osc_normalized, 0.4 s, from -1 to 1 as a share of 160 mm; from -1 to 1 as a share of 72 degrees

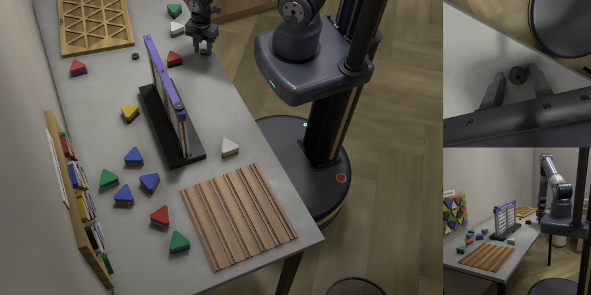R 274 -276 14, 0 1 -100, -71 70 1, 40. Base. Camera 676 913 1167, -21 -53 -82, -93 38 -1

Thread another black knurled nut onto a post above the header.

[-0.001, 0.004, 0.002, 0.000, 0.000, 0.000, 0.97, 0.000, 0.000, 0.000]
